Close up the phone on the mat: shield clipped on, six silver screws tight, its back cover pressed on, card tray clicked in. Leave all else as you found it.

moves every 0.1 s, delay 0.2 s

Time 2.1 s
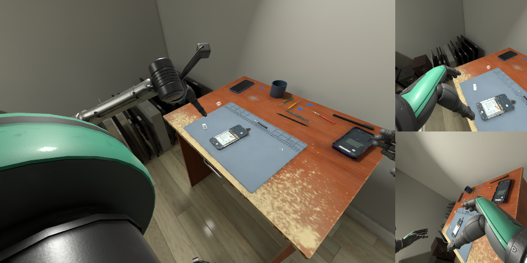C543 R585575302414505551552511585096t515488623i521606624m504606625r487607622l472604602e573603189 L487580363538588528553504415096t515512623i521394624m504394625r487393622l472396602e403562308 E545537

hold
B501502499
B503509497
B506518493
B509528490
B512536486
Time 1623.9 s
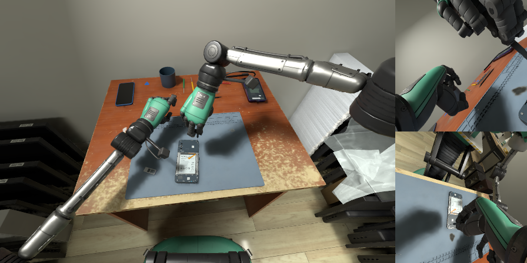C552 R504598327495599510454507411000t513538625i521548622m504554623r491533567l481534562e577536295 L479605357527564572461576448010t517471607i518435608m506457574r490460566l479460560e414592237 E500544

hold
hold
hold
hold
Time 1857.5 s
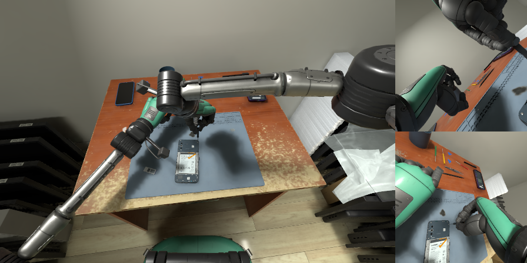C552 R501598329506599489536508593000t513538625i521548622m504554623r491533567l481534562e570532297 L479605356527564572461576448011t517471607i518435608m506457574r490460566l479460560e414592237 E500544

R500499496501444501500e540488488
R501499495501443501500e541490485
R501500495500443501500e538493484
R501499496500444501500e531493485
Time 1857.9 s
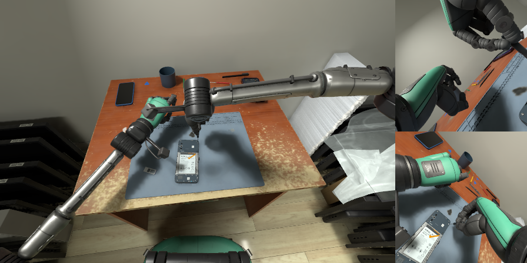C552 R501599327511599495470509595000t513538625i521548622m504554623r491533567l481534562e585529293 L479605356527564572461576448011t517471607i518435608m506457574r490460566l479460560e414592237 E500544

R502499497501448501500e522490488
R502499498501453502500
R502499499500456501500e509493495
R502499500500458501500
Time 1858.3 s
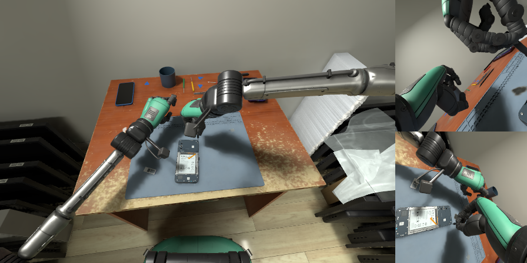C552 R501598326512599504415508551000t513538625i521548622m504554623r491533567l481534562e594525288 L479605357527564572461576448011t517471607i518435608m506457574r490460566l479460560e414592237 E500544

R503499500500458501500
R503500500500455501500e497531501
R504500500500450501500
R504501500500445501500
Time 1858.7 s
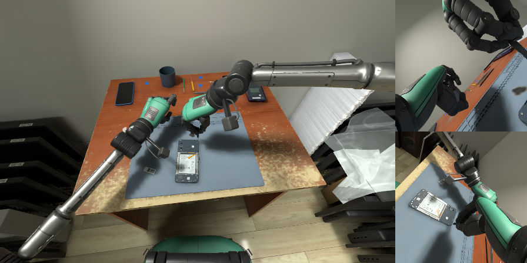C552 R502598326507599510400507495000t513538625i521548622m504554623r491533567l481534562e595530288 L479605356527564572461576448011t517471607i518435608m506457574r490460566l479460560e414592237 E500544

R503499502500443501500
R503500502501443500500
R503499503501443500500e457501516
R502500503501448500500
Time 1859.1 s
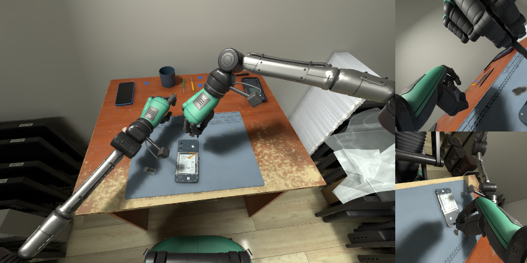C552 R503598327497599511432506427000t513538625i521548622m504554623r491533567l481534562e584538292 L479605356527564572461576448011t517471607i518435608m506457574r490460566l479460560e413592237 E500544

R501499503501457500500
R501501502501472499500
R501501501500489499500
R501501500500501499500
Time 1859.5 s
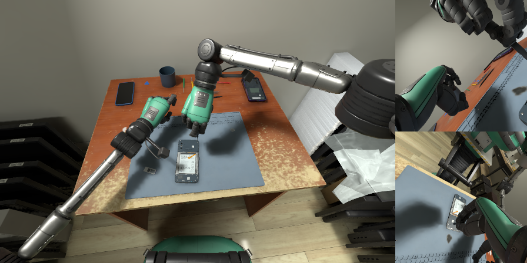C552 R504598327490599508484506401000t513538625i521548622m504554623r491533567l481534562e571538296 L479605356527564572461576448011t517471607i518435608m506457574r490460566l479460560e414592237 E500544

R500501500500507499500e505497499
R500501500501506499500
hold
hold
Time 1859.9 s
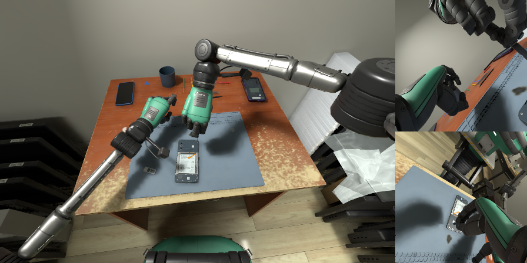C552 R504599328492599508480506402000t513538625i521548622m504554623r491533567l481534562e571537296 L479605356527564572461576448011t517471607i518435608m506457574r490460566l479460560e413592237 E500544

R500499500500502500500
R500500500500504500500
R500500499
hold
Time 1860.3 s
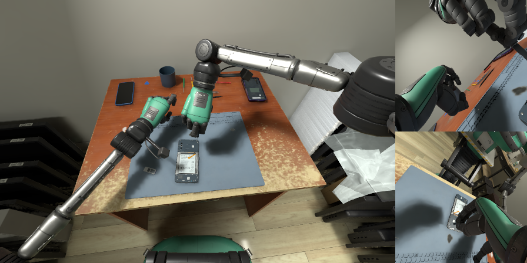C553 R504599328492599509477507403000t513538625i521548622m504554623r491533567l481534562e572537296 L479604356527564572461576448011t517471607i518435608m506457574r490460566l479460560e413592237 E500544

hold
hold
hold
hold
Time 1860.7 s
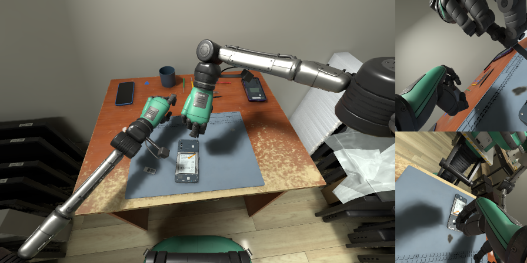C552 R504599327492599509476507403000t513538625i521548622m504554623r491533567l481534562e572537296 L479604356527564572461576448011t517471607i518435608m506457574r490460566l479460560e413592237 E500544

R500499500500502500500
R500499500500504500500
hold
hold
R500500499500502501500
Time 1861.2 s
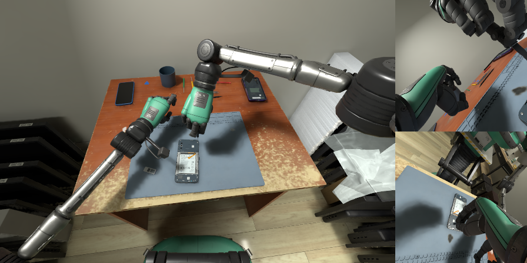C553 R504599327492599509473507404000t513538625i521548622m504554623r491533567l481534562e573537296 L479604356527564572461576448011t517471607i518435608m506457574r490460566l479460560e414592237 E500544

R500500499500504500500
hold
hold
hold
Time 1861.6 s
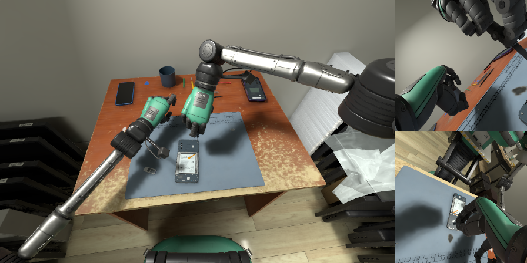C553 R504599327492599509470507405000t513538625i521548622m504554623r491533567l481534562e574537296 L479604356527564572461576448011t517471607i518435608m506457574r490460566l479460560e414592237 E500544

R500500500
R500501500
hold
hold
hold
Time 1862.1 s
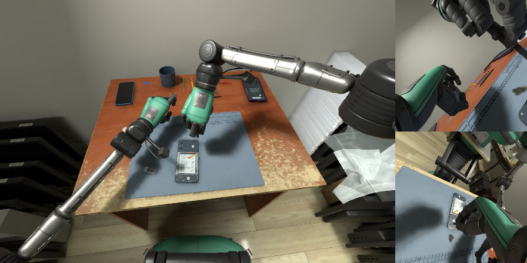C552 R504599327493599509469507405000t513538625i521548622m504554623r491533567l481534562e574537296 L479604356527564572461576448011t517471607i518435608m506457574r490460566l479460560e413592237 E500544

R500499500
hold
R500499500500501500500
R500499500500502500500
R500499499500504500500
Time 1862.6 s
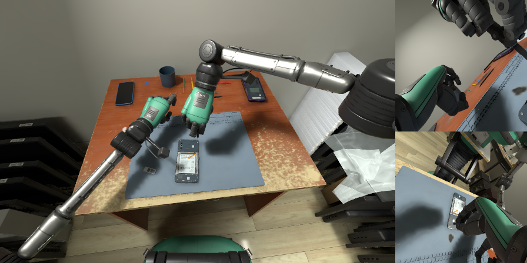C553 R504599327493599509469507405000t513538625i521548622m504554623r491533567l481534562e574537296 L479604356527564572461576448011t517471607i518435608m506457574r490460566l479460560e413592237 E500544

R500500499500504500500
R500500499500503501500
hold
hold
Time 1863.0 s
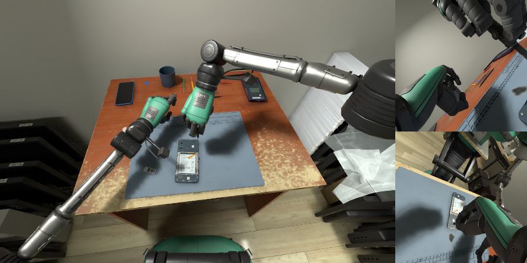C552 R504599327493599510464507407000t513538625i521548622m504554623r491533567l481534562e575538295 L479604356527564572461576448011t517471607i518435608m506457574r490460566l479460560e413592237 E500544

hold
R500500500
R500501500
hold
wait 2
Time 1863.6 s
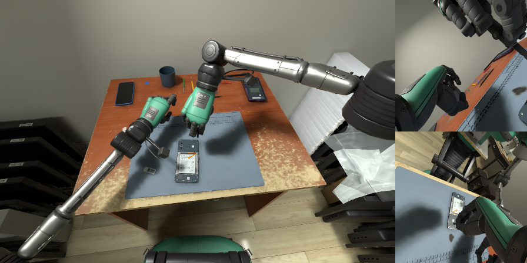C552 R504599327492599510464506407000t513538625i521548622m504554623r491533567l481534562e575538295 L479604356527564572461576448011t517471607i518435608m506457574r490460566l479460560e413592237 E500544

hold
hold
hold
hold
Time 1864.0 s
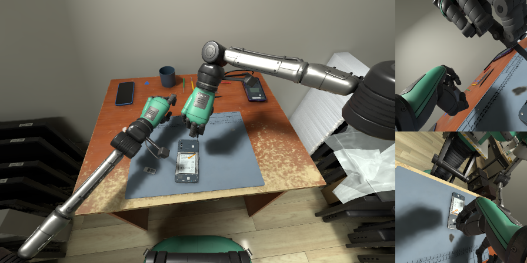C553 R504599327492599510464506407000t513538625i521548622m504554623r491533567l481534562e575538295 L479604356527564572461576448011t517471607i518435608m506457574r490460566l479460560e413592237 E500544

hold
hold
hold
hold
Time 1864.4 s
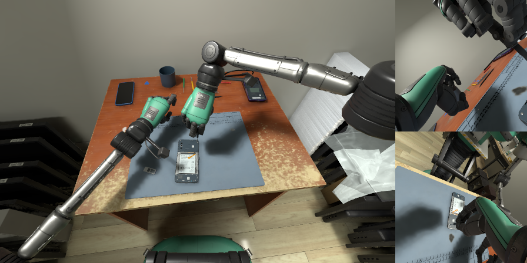C552 R504599327492599510464506407000t513538625i521548622m504554623r491533567l481534562e575538295 L479604356527564572461576448011t517471607i518435608m506457574r490460566l479460560e413592237 E500544

hold
hold
hold
hold
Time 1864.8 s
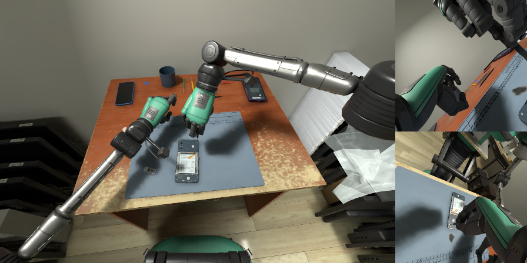C552 R504599327492599510464506407000t513538625i521548622m504554623r491533567l481534562e575538295 L479604356527564572461576448011t517471607i518435608m506457574r490460566l479460560e413592237 E500544

R500499500
R500498500
R500498500500501499500
R500499499500502499500
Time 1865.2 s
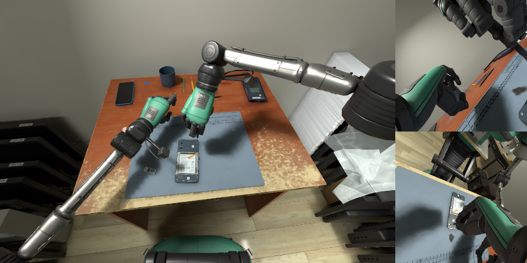C552 R504599327492599510464506407000t513538625i521548622m504554623r491533567l481534562e575538295 L479604356527564572461576448011t517471607i518435608m506457574r490460566l479460560e413592237 E500544

R500500499500503500500
R500500500500504500500
R500500500
R500500500500502500500
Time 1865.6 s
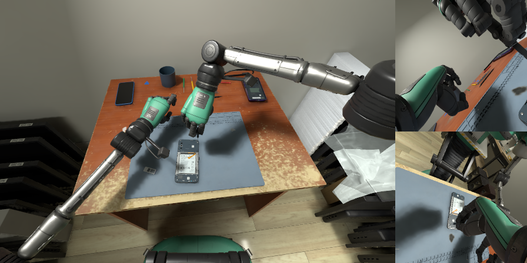C553 R504599327493599510461507408000t513538625i521548622m504554623r491533567l481534562e576538295 L479604356527564572461576448011t517471607i518435608m506457574r490460566l479460560e414592237 E500544

hold
hold
hold
hold
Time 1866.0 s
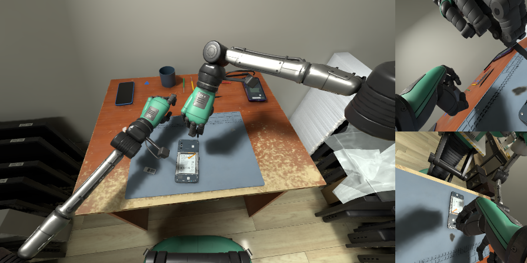C553 R504599327494599510459507409000t513538625i521548622m504554623r491533567l481534562e576538295 L479604356527564572461576448011t517471607i518435608m506457574r490460566l479460560e413592237 E500544

R500500499500501500500
R500499499500503500500
R500499499500503500500
hold
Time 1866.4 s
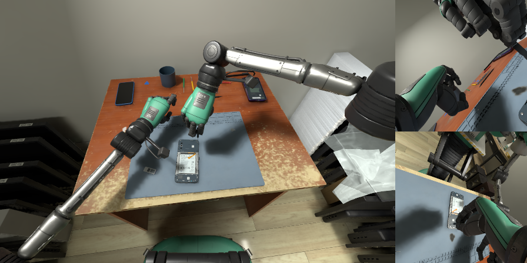C553 R504599327494599510458507410000t513538625i521548622m504554623r491533567l481534562e577538295 L479604356527564572461576448011t517471607i518435608m506457574r490460566l479460560e413592237 E500544

hold
hold
R500500500500502500500
R500500500500504500500
hold
